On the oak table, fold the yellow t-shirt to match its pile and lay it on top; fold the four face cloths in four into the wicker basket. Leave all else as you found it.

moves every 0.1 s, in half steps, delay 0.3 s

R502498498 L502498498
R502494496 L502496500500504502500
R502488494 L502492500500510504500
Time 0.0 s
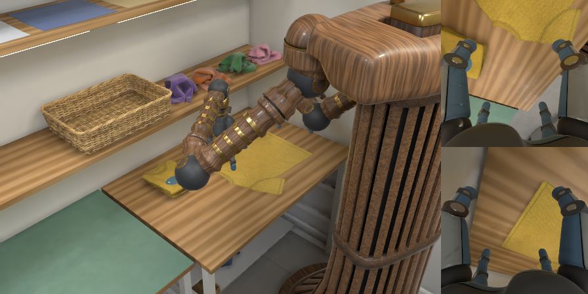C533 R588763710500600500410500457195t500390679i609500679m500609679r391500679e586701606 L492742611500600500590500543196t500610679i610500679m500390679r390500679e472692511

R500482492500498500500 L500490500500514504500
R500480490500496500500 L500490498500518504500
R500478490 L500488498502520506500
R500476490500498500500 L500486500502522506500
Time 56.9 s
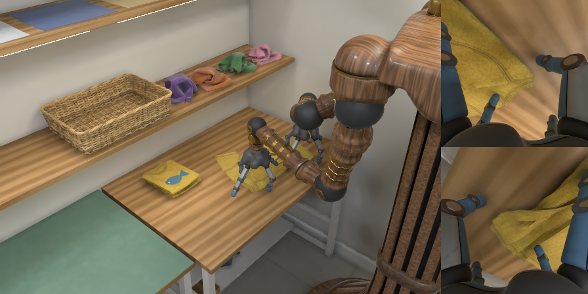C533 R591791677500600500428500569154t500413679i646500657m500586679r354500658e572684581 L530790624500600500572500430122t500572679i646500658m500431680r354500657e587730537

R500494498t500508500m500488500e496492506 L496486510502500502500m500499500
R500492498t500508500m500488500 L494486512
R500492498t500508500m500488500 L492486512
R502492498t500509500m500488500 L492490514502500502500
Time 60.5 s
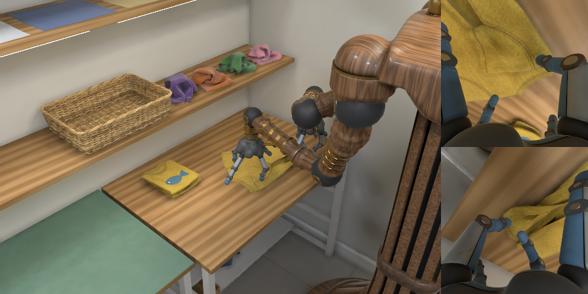C533 R596782674500600500428500569026t500477679i640500663m500523679r358500661e570681578 L523785637496600504572505430125t500572679i646500658m500428679r354500657e586723550

R506500496
R506502496
R504502496
R504500496
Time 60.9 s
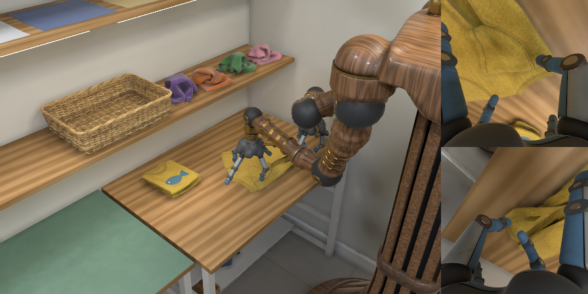C533 R598782674500600500428500569026t500477679i640500663m500523679r355500658e570680578 L523785637496600504572505430125t500572679i646500658m500428679r354500657e586723550

R504500496
R504502498
R504502498
R504500498
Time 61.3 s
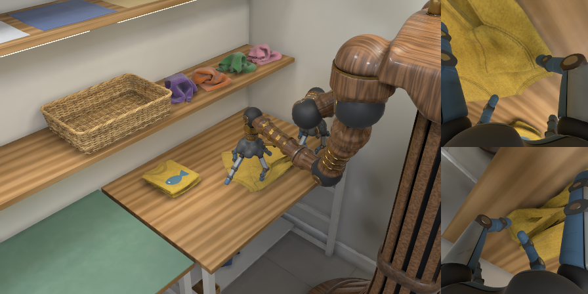C533 R599783673500600500428500569026t500477679i640500663m500523679r354500657e571681577 L523785637496600504572505430125t500572679i646500658m500428679r354500657e586723550

hold
hold
R500504498 L502504498
R500512496 L502508498
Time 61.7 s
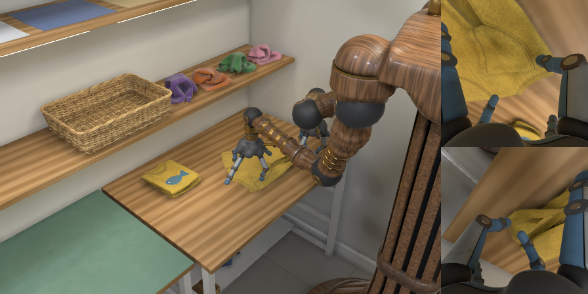C533 R599784673500600500428500569026t500477679i640500663m500523679r354500657e571681578 L523785637496600504572505430125t500572679i646500658m500428679r354500657e586723550

R500518496 L502512498
R498520496 L504512498
R498520498 L504514498
R498520498 L504514498
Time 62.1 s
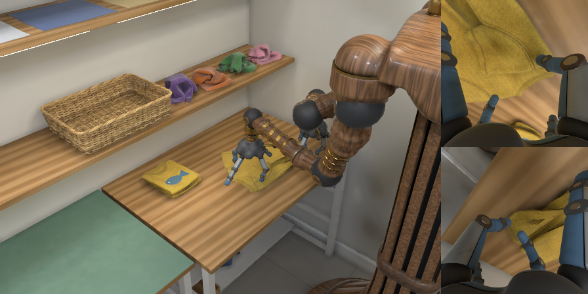C533 R599786673500600500428500570026t500477679i640500663m500523679r354500657e571682577 L523786637496600504572505430125t500572679i646500658m500428679r354500657e586723549

R500518498 L502512498
R500514496 L502508498
R500506496 L502504498
hold
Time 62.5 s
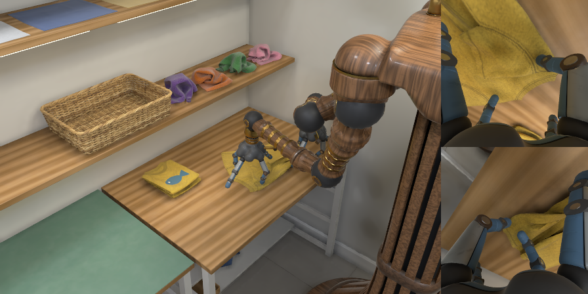C533 R599791672500600500428500569026t500477679i640500663m500523679r354500657e573684578 L524790637496600503572505430125t500572679i646500658m500428679r354500657e586724549

hold
Rt500503500m501498501
Rt500505500m501496501
Rt500505500
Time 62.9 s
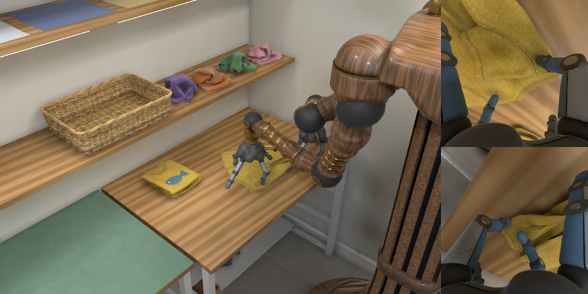C533 R598792672500600500428500570025t500477679i640500663m499522678r354500657e573685577 L524790637496600503572505430124t500572679i646500658m500428679r354500657e586724549

Rt500506500m500496501
Rt500506500m500496501
R502502498t500506499m500496500 Lt500501501
Rt500506499m500495500
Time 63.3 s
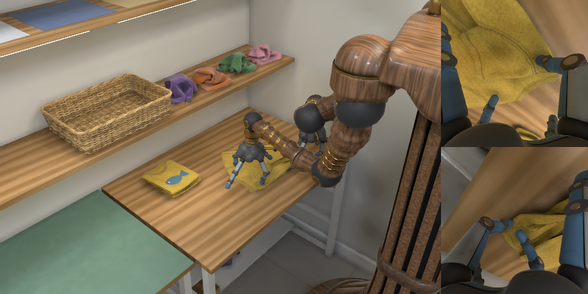C533 R598792672500600500428500569016t500482679i640500663m500518679r354500657e573685577 L524790637496600503571505430125t500572679i646500658m500428679r354500657e586724549

Rt500505500m500495500
Rt500504500
Rt500505500m500496500
Rt500506499m500501500 Lt500501500
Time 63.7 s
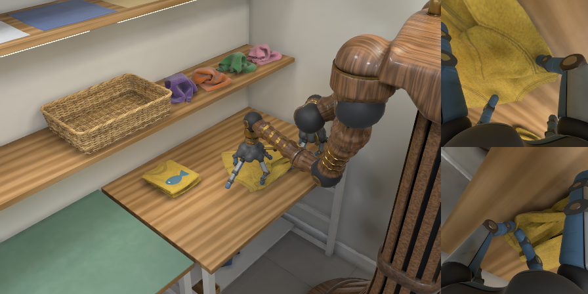C533 R598792672500600500428500569003t500489679i640500663m500512678r354500657e573685577 L524790637496600503571505430125t500572679i646500658m500428679r354500657e586724549

Rt500505499m500498499
Rt500514491i504500497m500480488r503500503
Rt500525482i501500499m500464475r507500506
Rt500532474i496500503m500454462r508500506
